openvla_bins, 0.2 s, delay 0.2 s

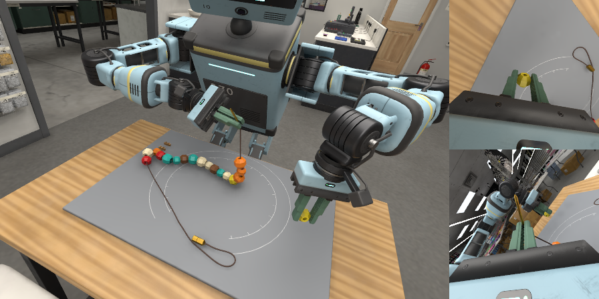R 31 -67 593, 75 43 -50, -57 81 -16, 4. L 172 142 526, -21 83 51, -98 -19 -9, 26. Base. Camera 475, 11 -82 -56

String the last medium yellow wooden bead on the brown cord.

132 129 126 128 128 128 0 112 91 123 102 139 168 1 128 128 128
